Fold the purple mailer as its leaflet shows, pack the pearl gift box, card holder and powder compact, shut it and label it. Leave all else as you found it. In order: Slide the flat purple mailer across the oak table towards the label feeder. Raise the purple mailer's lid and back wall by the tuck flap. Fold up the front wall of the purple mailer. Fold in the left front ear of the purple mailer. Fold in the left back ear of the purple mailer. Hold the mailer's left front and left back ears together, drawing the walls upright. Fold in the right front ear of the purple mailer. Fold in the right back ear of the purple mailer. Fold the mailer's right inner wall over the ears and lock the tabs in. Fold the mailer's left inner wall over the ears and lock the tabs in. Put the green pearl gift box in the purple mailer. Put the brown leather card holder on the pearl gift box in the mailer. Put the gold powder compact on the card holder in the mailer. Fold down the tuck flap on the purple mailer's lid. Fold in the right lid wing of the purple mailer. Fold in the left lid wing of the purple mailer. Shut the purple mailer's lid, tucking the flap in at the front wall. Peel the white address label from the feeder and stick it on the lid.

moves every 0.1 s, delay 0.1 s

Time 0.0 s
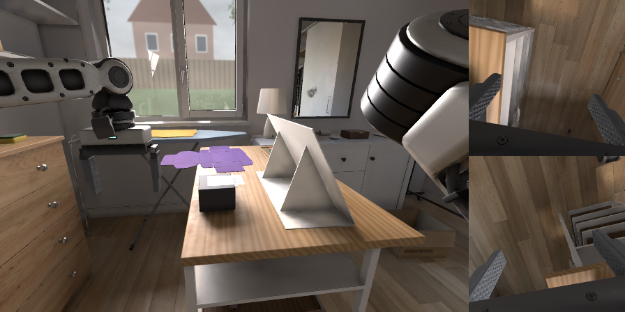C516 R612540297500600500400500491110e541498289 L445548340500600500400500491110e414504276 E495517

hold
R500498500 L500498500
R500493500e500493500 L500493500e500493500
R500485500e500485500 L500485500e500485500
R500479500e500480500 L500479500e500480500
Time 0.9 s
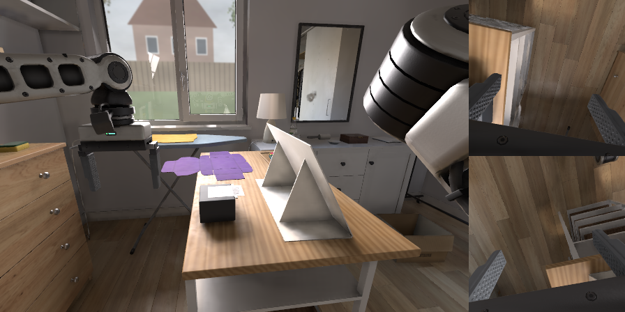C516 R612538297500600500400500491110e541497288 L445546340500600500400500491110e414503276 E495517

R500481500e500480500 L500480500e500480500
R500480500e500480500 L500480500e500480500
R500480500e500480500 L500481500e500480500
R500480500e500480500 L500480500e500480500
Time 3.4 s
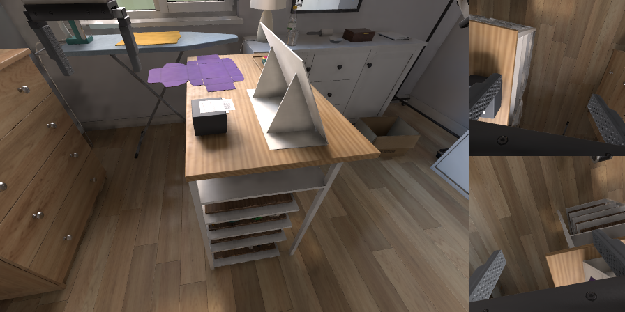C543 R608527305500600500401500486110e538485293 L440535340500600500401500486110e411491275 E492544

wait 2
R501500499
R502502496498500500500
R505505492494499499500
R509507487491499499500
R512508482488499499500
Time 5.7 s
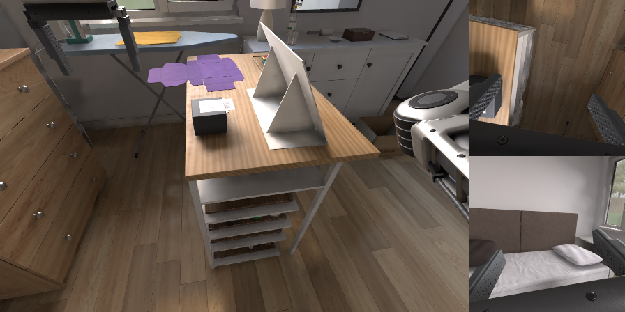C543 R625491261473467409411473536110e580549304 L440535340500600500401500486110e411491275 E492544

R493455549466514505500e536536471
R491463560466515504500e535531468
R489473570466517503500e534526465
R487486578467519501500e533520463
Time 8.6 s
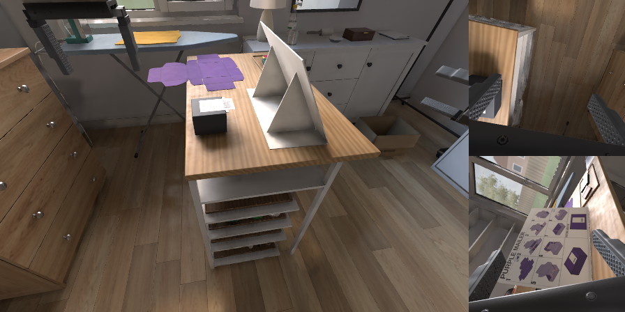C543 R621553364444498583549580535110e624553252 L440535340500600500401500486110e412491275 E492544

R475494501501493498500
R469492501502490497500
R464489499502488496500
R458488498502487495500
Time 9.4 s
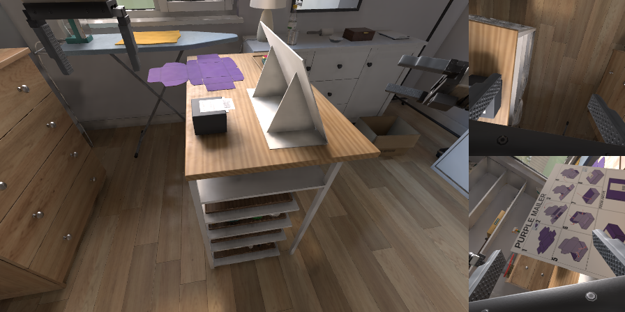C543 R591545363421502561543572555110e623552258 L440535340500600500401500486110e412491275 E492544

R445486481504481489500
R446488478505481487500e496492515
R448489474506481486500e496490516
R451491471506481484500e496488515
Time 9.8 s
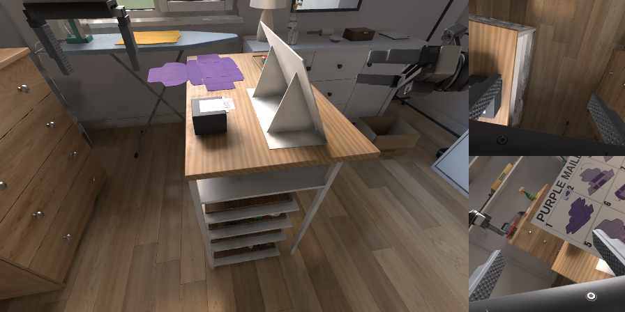C543 R566539355408513537537561570110e621550265 L440535340500600500401500486110e412491275 E492544

R455494469506482483500e496487515
R460496468507482482500e496486514
R466498468508483481500e496484514
R472500468508485480500e497483511
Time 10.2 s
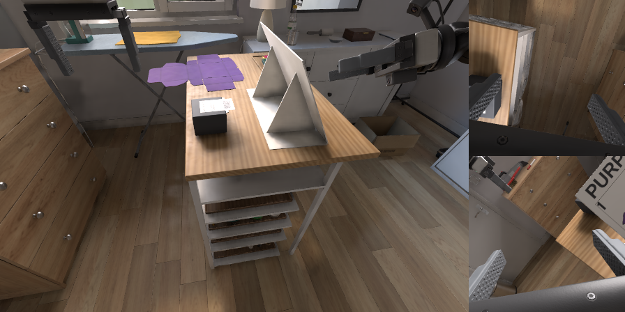C543 R545536340408537511528542586110e619542273 L440535340500600500401500486110e411491275 E492544

R477503469508487480500e497483510
R483505471509488480500e496483510
R488506474509489480500e497481508
R493506477509491480500e497481507
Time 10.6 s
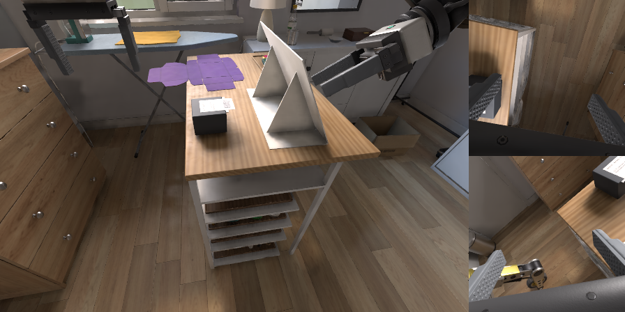C543 R535538327423563501520523595110e618534276 L440535340500600500401500486110e412491275 E492544

R497506480510493480500e498483505
R501506483510494481500e498483503 Le499499499
R503506485509495483500e499484501
R505505488508496484500e499485501
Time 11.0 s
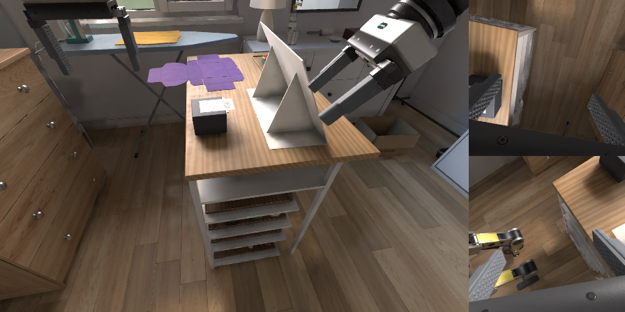C543 R535541319444583505514503599110e617527278 L440535340500600500401500486110e411491275 E492544

R506504491508497485500e499484500
R507503492507497487500e499485499
R507502494507498489500e499489499
R507501496506499491500e499491499
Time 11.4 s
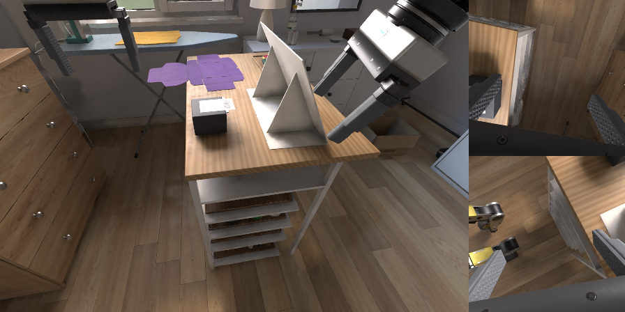C543 R537542315462592513509489599110e617521277 L440535340500600500401500486110e412491275 E492544

R506501496505499492500e499494500
R504500497504499494500e500494499
R503500498502500496500
R502500499501500498500
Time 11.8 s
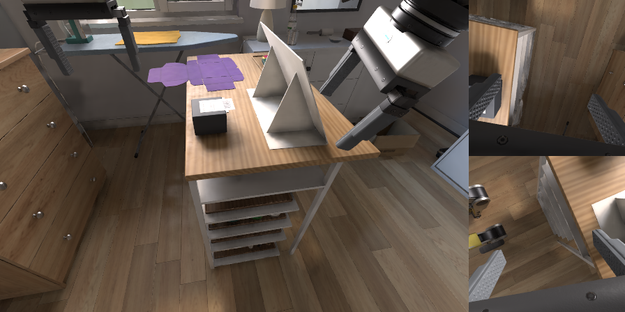C543 R540543313472594520506481598110e616519277 L440535340500600500401500486110e412491275 E492544

hold
hold
hold
B500500505
B501500512
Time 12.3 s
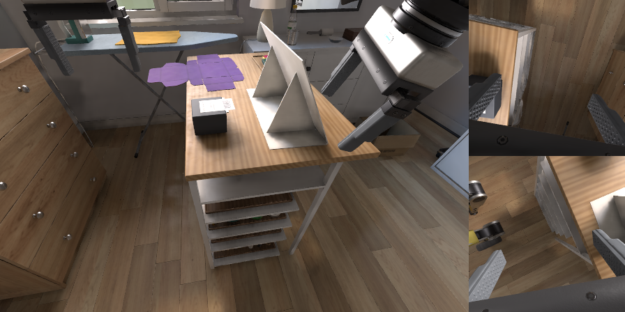C543 R540543313473594520505481598110e616519277 L440535340500600500401500486110e411491274 E492544

B502500521
R499500501 B504500529
L499500500 B504500537
B505500544
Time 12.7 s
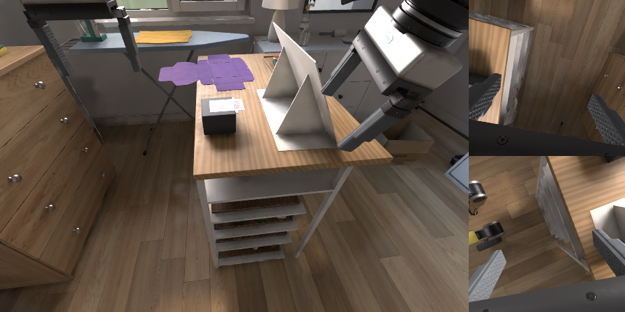C543 R540543313473594520506481598110e616519277 L440535340500600500401500486110e411491275 E492544

B505500550
B506501556
B507501563
R499500500 L499500499 B507500568
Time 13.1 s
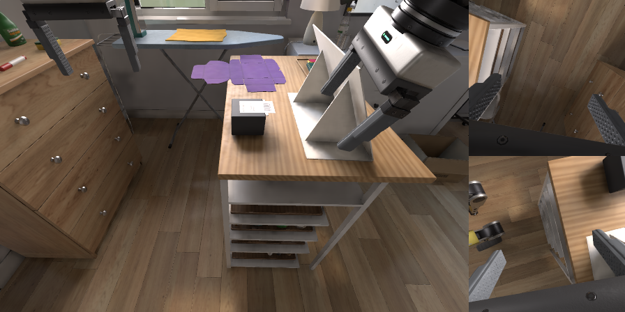C543 R540543313473594520506481598110e616519277 L440535340500600500401500486110e411491275 E492544

B507500572
B508501576
L499500500 B509501579
B509500581
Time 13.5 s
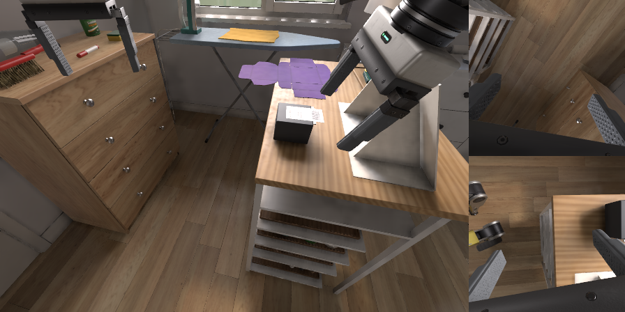C543 R540543313473594520505481598110e614519281 L440535340500600500401500486110e409491272 E492544

B508500582
B508501582
B509501582
R499500500 B509501581
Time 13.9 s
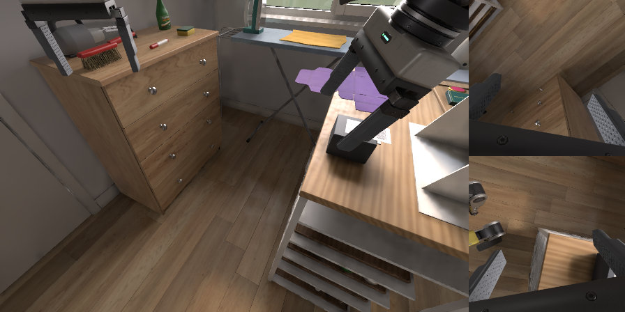C543 R540543313473594520505481598110e616519277 L439535340500600500401500486110e411491275 E492544

B508501579
B508500576
B508500572
B507500568
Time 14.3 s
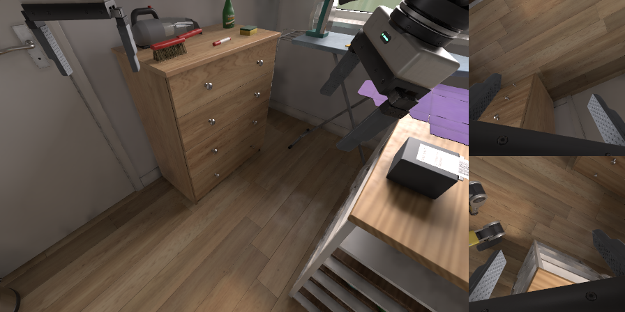C543 R539543313473594520505481598110e614519281 L439535340500600500401500486110e409491273 E492544

B506501562
B506501557
L501500500 B506500550
R501500500 B505500544
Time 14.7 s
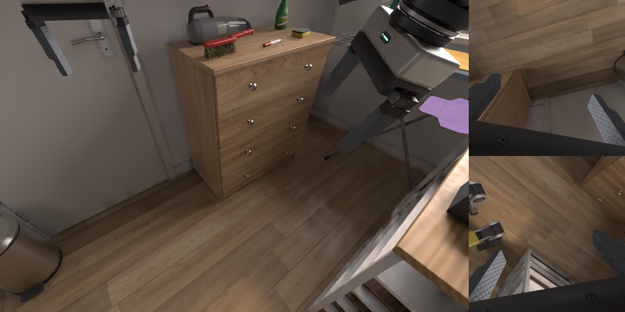C543 R539543313473594520505481598110e615519280 L440535340500600500401500486110e410491273 E492544

B504500536
B503500529
B502500521
R501500500 L501500501 B501500513
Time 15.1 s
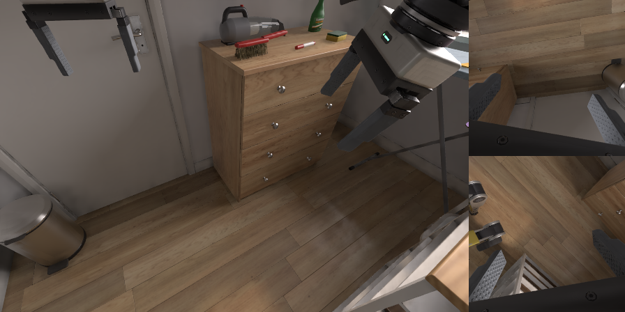C543 R540543313473594520506481598110e616519278 L440535340500600500401500486110e411491274 E492544

hold
R501500500 L501500500
hold
hold
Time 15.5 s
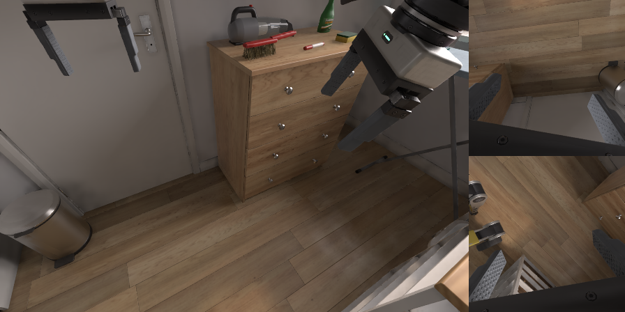C543 R540543313473594520505481598110e616519277 L440535340500600500401500486110e411491275 E492544

hold
hold
B504500496
B510500490
B518500483
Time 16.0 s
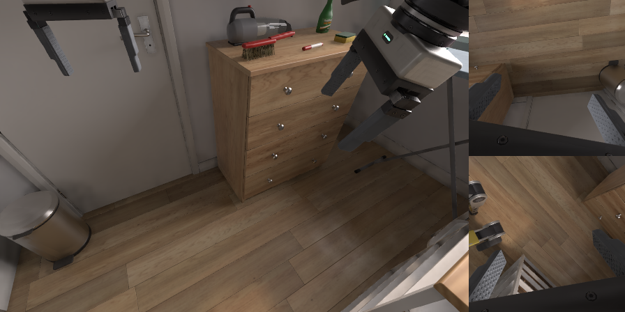C543 R540542313473594520506481598110e616519277 L440535340500600500401500486110e411491275 E492544

B525499477
B532499471
L501500501 B538499465
B543499460
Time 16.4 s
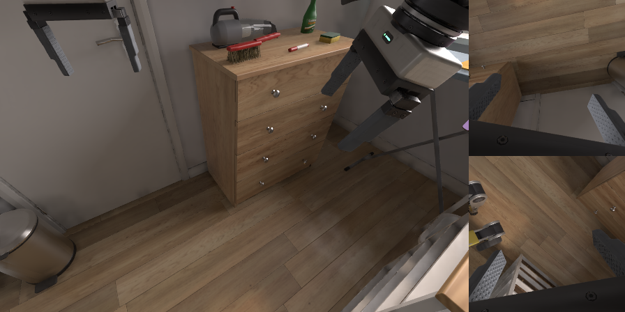C543 R540543313473594520506481598110e616519277 L440535340500600500401500486110e411491272 E492544

R501500500 L501501501 B549498455
B554497450
B558497445
B562497442
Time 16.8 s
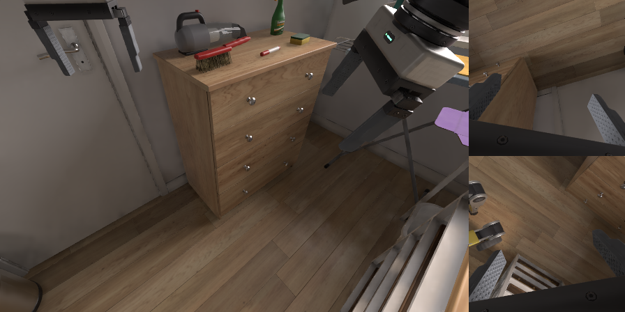C543 R540542313473594520506481598110e616519276 L440535340500600500401500486110e411491270 E492544

B565496439
B568496436
L501500501 B570496434
B571496433
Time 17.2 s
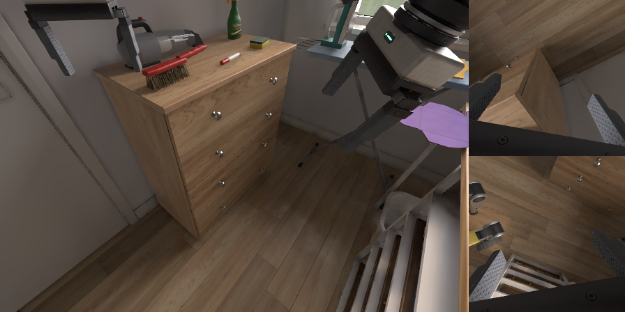C543 R540542313473594520506481598110e617519277 L440535340500600500401500486110e412491275 E492544

B572495433
B572495433
B571496433
B570496435
